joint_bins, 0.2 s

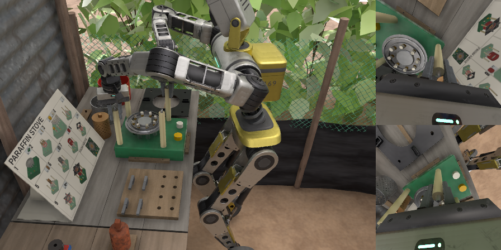R joints 98 40 -95 134 -85 86 -146, 291 -110 181, 0 0 -100, -86 51 0, 22. L joints 116 5 -129 75 -52 66 150, 498 28 182, 0 0 -100, 99 13 0, 22. Torso joints 396. Base. Camera 363 1114 947, -10 -79 -60, -99 13 0

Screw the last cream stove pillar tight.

131 128 125 128 129 126 171 35 124 131 135 129 121 132 89 37 128 128 128 128
